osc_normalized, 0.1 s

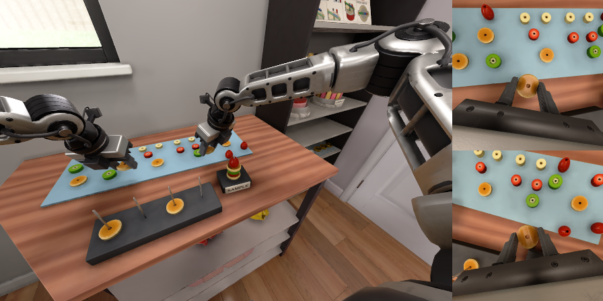R 523 -120 97, 37 20 -91, 48 -88 1, 41. L 536 131 92, 41 -12 -90, -28 -96 0, 40. Base. Camera 122 -31 387, 75 -28 -59, -35 -94 0

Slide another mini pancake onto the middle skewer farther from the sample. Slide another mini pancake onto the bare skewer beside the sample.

[-0.114, 0.046, 0.053, -0.003, -0.006, 0.022, 0.26, -0.132, -0.038, 0.056, 0.000, 0.000, 0.000, 0.27, 0.000, 0.000, 0.000]
